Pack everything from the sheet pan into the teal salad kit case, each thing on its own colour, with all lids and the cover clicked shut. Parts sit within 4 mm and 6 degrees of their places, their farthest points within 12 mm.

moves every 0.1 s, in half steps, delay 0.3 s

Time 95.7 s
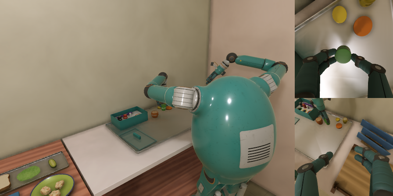C520 R610605609441576527541500591053t500464645i512534647m488535647e709578561 L523650613499600501600501509033t500525644i512475646m488475646e499596541

L500498500t500474490i500522493m500522493
L500486500t500477492i500519494m500519494
L498470499t500480493i500518495m500517495
L488450494t500481493i500516495m500516495
L476440485t500482494i500515496m500515496
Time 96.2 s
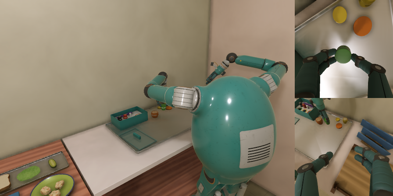C520 R610605609441576527541500591053t500464645i512534647m488535647e709578561 L523649612499600501600501509033t500525645i512475646m488475646e499596541

L457444474t500483495m500514496
L439456462t500484495i500514496m500513496
L424472452
L416482448t500484495i500513496
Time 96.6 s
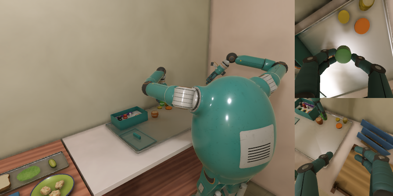C520 R610605609441576527541500591053t500464645i512534647m488535647e709578561 L519638610499600501600501509034t500525645i512475647m488475646e496591540

L413490446499500502500m500512497
L413494446t500485495
L414498445
L412500444
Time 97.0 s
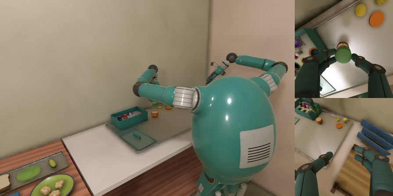C520 R610605609441576527541500591053t500464645i512534647m488535647e709578561 L502632600499600501600501509034t500526645i512475646m488475646e483588531

L412500444497500501500
L411500445
L411502445499500502500
L413504446
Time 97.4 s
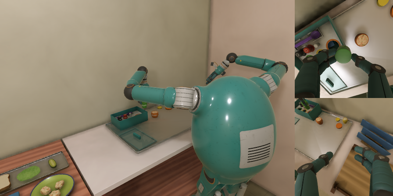C520 R610605609441576527541500591053t500464645i512534647m488535647e709578561 L483632588498600501600501509034t500526645i512475646m488475646e471587517

L413508446
L415514447
L424526452
L438534459501500503500
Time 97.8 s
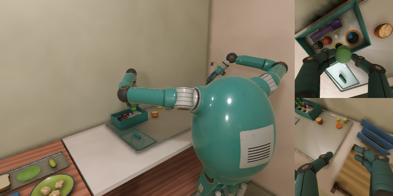C520 R610605609441576527541500591053t500464645i512534647m488535647e709578561 L463632576498600500600502509034t500526645i512475646m488475646e463585503

L461536475
L481530488
L495518497
L498506499
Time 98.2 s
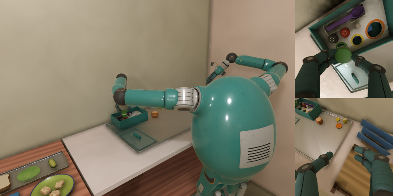C520 R610605609441576527541500591053t500464645i512534647m488535647e709578561 L448638566497600501600503509034t500526645i512475646m488475646e460585492

hold
hold
L503508499498500499500
L505518498
L505522498
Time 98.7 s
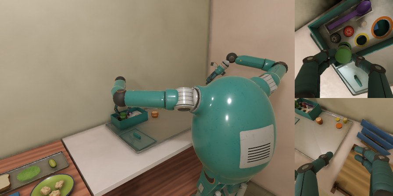C520 R610605609441576527541500591053t500464645i512534647m488535647e709578561 L447642565497600501600503509034t500526645i512475646m488475646e459586491

L503520499
L500520500
L500522500
L500520500
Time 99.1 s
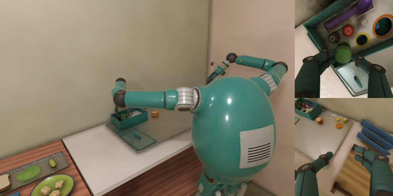C520 R610605609441576527541500591053t500464645i512534647m488535647e709578561 L447645565497600500600503509034t500526645i512475646m488475646e459587491

L500516500
L500508500
hold
L500500500
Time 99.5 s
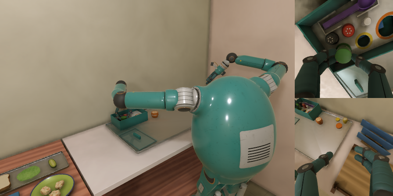C520 R610605609441576527541500591053t500464645i512534647m488535647e709578561 L447649565497600500600503509034t500526645i512475646m488475646e459589491

hold
Lt500489497i500509498m500509498
Lt500496499i500503499m500503499
Lt500501500i500499500m500499500
Lt500502500i500498500m500498500
Lt500503500i500497500m500497500
Lt500503500i500497500m500497500
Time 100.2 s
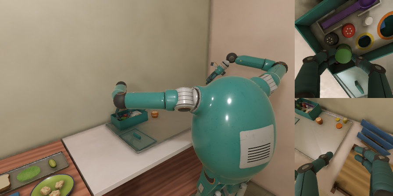C520 R610605609441576527541500591053t500464645i512534647m488535647e709578561 L447651565497600500600503509035t500526645i512474647m488475646e459590491

hold
Lm500498500
Lt500501500i500499500
L500492500
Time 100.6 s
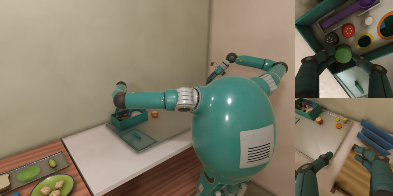C520 R610605609441576527541500591053t500464645i512534647m488535647e709578561 L447651565497600500600503509041t500529645i512471647m488472647e459590491

L500480500
L500464500
L502456501t500504500i500496500m500496500
L502462501t500513500i500488500m500488500
L500474500
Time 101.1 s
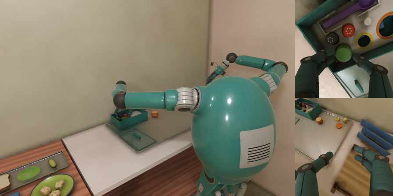C520 R610605609441576527541500591053t500464645i512534647m488535647e709578561 L447649565497600500600503509044t500531645i512470647m488470647e459589491

L498488499
Lm500496500
Lt500501500
Li500499500
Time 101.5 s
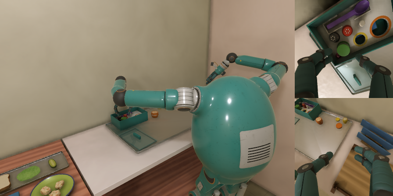C520 R610605609441576527541500591053t500464645i512534647m488535647e709578561 L448641565497600500600503509062t500540645i512461647m488462647e459586491

B500500499
B500495490
B499488473
B497480456
B496475445
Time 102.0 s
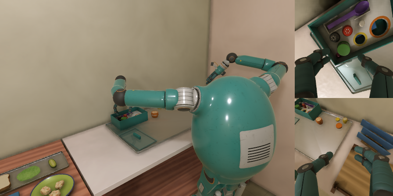C520 R610605609441576527542500591053t500464645i512534647m488535647e709578561 L448640565497600500600503508069t500544645i512458647m488458647e459586491

L504496500500500500500 B496473441
B496476445
B497481456
B499489474
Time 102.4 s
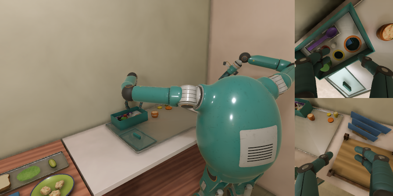C520 R637605607445576535554500584053t500464645i512534647m488535647e726578548 L470640586497600500600503495069t500544645i512458647m488458647e469586508

hold
hold
hold
hold
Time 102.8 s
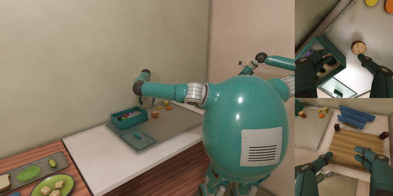C520 R659605603449576541563500578053t500464645i512534647m488535647e742578531 L490640601497600500599503483069t500544645i512458647m488458647e482586526

hold
hold
hold
hold
